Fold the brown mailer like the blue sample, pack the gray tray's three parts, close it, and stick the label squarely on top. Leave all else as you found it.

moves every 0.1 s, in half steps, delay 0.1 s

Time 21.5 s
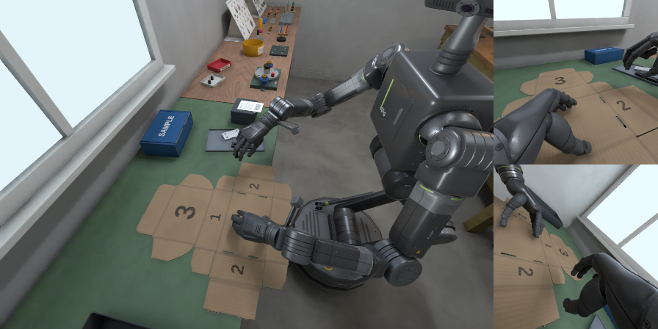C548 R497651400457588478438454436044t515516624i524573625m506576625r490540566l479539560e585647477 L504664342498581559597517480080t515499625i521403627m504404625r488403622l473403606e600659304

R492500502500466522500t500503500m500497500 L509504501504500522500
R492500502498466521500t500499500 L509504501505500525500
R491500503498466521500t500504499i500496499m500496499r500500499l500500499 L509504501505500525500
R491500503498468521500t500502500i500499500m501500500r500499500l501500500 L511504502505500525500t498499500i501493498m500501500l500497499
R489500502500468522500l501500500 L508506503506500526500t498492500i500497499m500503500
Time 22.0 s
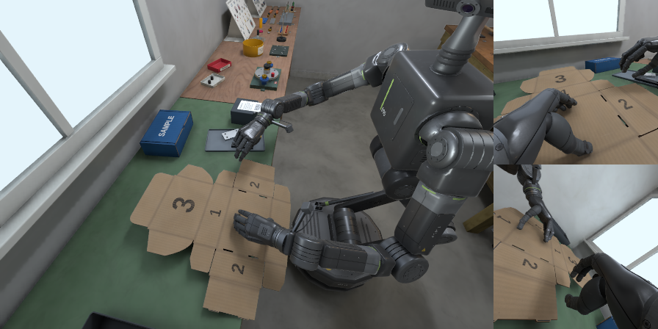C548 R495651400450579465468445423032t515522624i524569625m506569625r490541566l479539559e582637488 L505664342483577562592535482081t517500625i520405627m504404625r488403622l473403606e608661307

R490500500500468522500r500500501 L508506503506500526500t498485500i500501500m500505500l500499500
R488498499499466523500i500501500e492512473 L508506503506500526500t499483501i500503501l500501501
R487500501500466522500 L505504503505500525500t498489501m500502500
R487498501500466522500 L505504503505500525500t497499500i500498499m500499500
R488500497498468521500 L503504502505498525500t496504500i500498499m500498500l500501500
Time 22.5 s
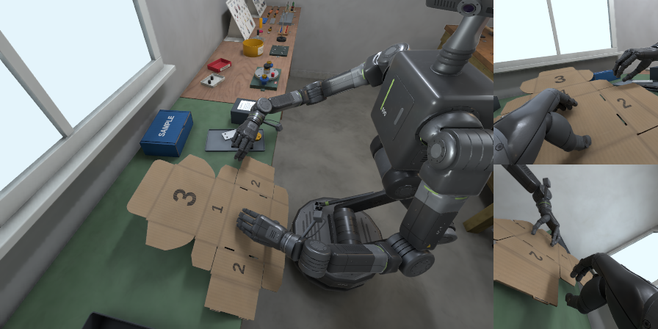C548 R492651400448569450502442418031t515524624i524570625m507570625r490540566l479539559e579637484 L507664341468569565583554483067t519490626i521407628m504409625r488403622l473402606e615663311

R489500480498480513500 L501504503503498517500t495514498i500497498m500496500
R490498464 Lt494516498
R490498464 L498506503501500503500t493517497l499497499
R495500479 L501508503t492516497m500499500
R499500494 Lt491514497
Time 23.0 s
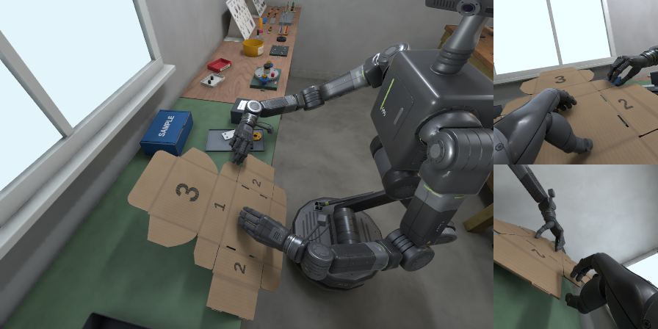C548 R489650394450564442519442421031t515524624i524570625m507570625r490540566l479539559e574638475 L507663341460563566576563485079t520498625i521404626m504405625r488403622l473406607e618664315

Lt490512497r499501500
R499500502 L499498502500500500500
Lt490506498
Lt491504498
Lt493501499
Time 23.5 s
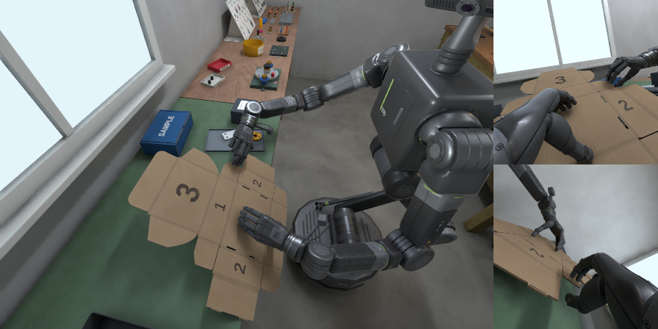C548 R489651393450564442519442420031t515524624i524570625m507570625r490540566l479539559e574638475 L507662342460563566576563486090t515509623i521404626m504404625r487404621l472403606e618665315

Lt493499499r501500500
Lt494497500
R498498492 L500504500t495496500
R495498479 L498508499498502503500t495495501
R494498467 L498510499t495494501
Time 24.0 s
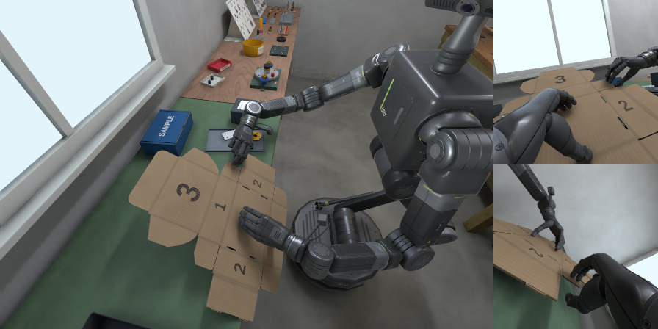C548 R489650392450564442519442420031t515524624i524570625m507570625r490540566l479539559e574638474 L507663342460563566576563486089t514508623i521404626m504404625r488403621l472403606e618665315

R492500458 Lt495494501r499501500
R493500468 Lt495494500
R494500484 L496506502t495494500r498502501
Lt495494500
R499498502 Lt494493501r498503501
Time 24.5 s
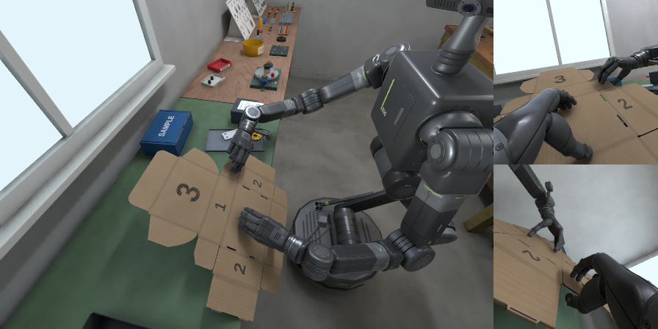C548 R488650385450564442519443420031t515524624i524570625m507570625r490540566l479539559e571637469 L508663341460563566576563485087t515506624i521404626m504404625r488402621l472403606e618664315

hold
Rt500504500i500496500m499496500 Lt494492501
Rt500505500i500495500m499495500
Rt500505500i500495500m500495500 Lt494491501r499504500
Rt500505500i500495500m500495500
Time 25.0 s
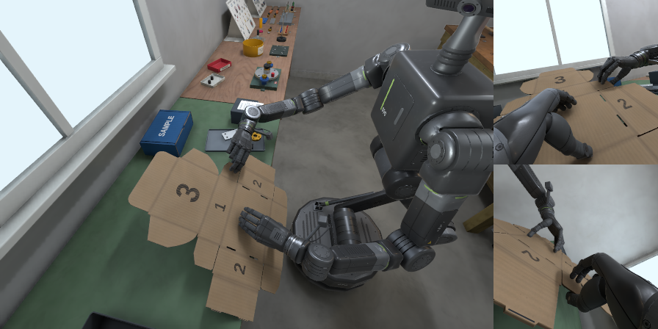C548 R488650385449564442519443420022t515528624i524565625m506565625r490540566l479539559e571637469 L508663341460564566576563485086t515505624i521404626m504404625r488403622l472403606e618664315

Rt500504500i500495500m500495500 Lt495490501
Rt500502500i500495500m500495500
Rt500499500i500495500m500495500 Lt494490501
Ri500495500m500494500 Lt494489501r499503501
Rt500503499i500497499m500498499
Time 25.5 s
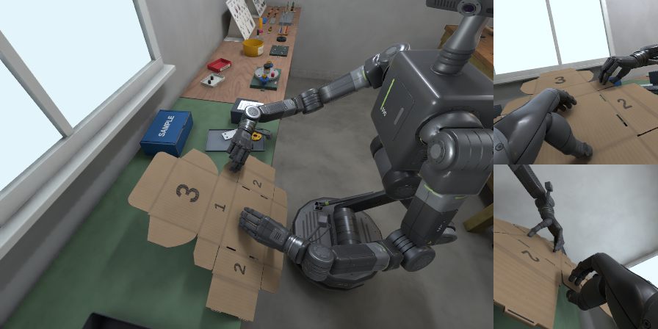C548 R488650385449564442519442420015t515529625i524559626m506559626r490540566l479539559e571637469 L508663341461564566576563485085t515504624i521404626m504404625r487404621l472403606e618664315

Rt502522493i498492497m500492495r500500498l500500499
Rt504537484i497486493m499485491r500500497l500500497 Lt494489500r499502500
Rt505540478i496480490m498480488r500500497 Lr500501500
Rt505531483i495478489m498480488r500500497l500500497 Lt494489500r501498500
Ri498478489m498479488r500500497 Lt494489500
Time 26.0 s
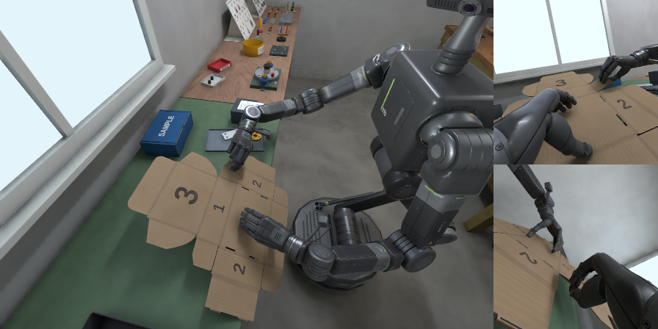C548 R488649384449563441520442421000t515541621i519557624m507557624r490540563l479539557e571637469 L508663341461564566576563484084t516503624i521404626m504404625r487406622l472403606e618664314

Rr500500497l501501498 Lt493488501
Ri496479490r500500497l501501498 Lr500499499
Rr500500497l500501498
hold
R498506506502498497500t504530483r500501498l500500498
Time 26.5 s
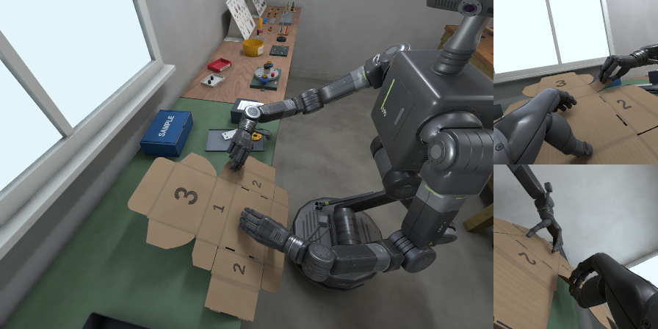C548 R488649384449563441520442421000t516541622i524556625m506555624r491540559l479541553e571637468 L508663341461564566577562484084t516503624i521404626m504404625r487404621l472403606e618664314

R499502504505492489500 Lt492488500
R499500504507488478500 L493506503501500506500
R499498502508486474500m499482489r499501499l500501499
R500498500509484472500 Lt492488500
R501498498509482472500 L493504503t491488500
